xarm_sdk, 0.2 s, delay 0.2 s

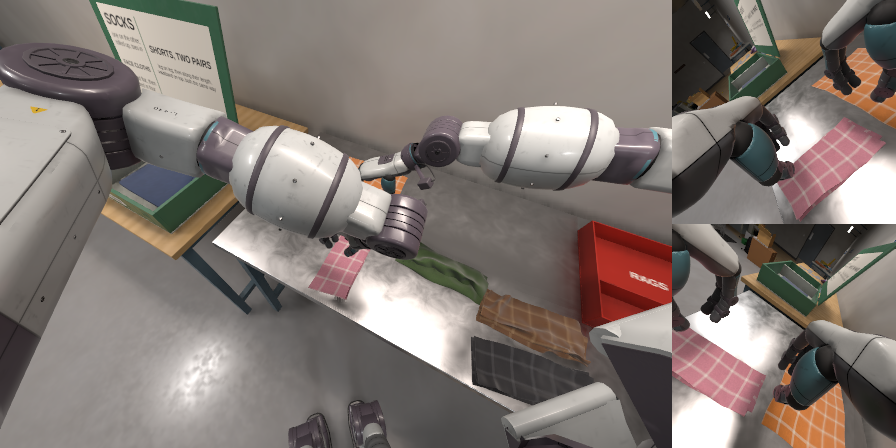R 593 -232 143, 2 4 -100, 62 79 4, 29, tips 21 33 153, 30 83 154, 6 83 155. L 463 -106 143, 3 4 -100, -81 -59 -5, 30, tips 21 -33 153, 30 -83 154, 6 -83 155. Base. Head -14 55. Camera 165 -17 672, 56 -14 -81, -25 -97 0
right.set_servo_cartesian([593.3, -231.7, 143.3, 177.5, -0.4, 142.0])
right.set_gripper_position(209)
right.move_thumb(20.9, 33.4, 153.1)
right.move_index(30.1, 82.9, 154.4)
right.move_middle(5.6, 83.2, 154.5)
left.set_servo_cartesian([463.1, -106.1, 143.4, -177.4, 0.6, -54.0])
left.set_gripper_position(211)
left.move_thumb(20.9, -33.1, 153.3)
left.move_index(29.9, -82.8, 154.2)
left.move_middle(5.8, -83.3, 154.5)
base.move(0.0, 0.0, 0.0)
head.move(-14.3, 54.5)

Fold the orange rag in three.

right.set_servo_cartesian([605.8, -234.0, 142.3, 177.4, -0.3, 142.0])
right.set_gripper_position(235)
right.move_thumb(20.9, 29.9, 153.1)
right.move_index(30.1, 85.9, 154.4)
right.move_middle(5.6, 86.2, 154.5)
left.set_servo_cartesian([475.4, -109.0, 142.2, -177.3, 0.4, -54.0])
left.set_gripper_position(232)
left.move_thumb(20.9, -30.1, 153.3)
left.move_index(29.9, -85.8, 154.2)
left.move_middle(5.8, -86.3, 154.5)
head.move(-14.2, 54.5)
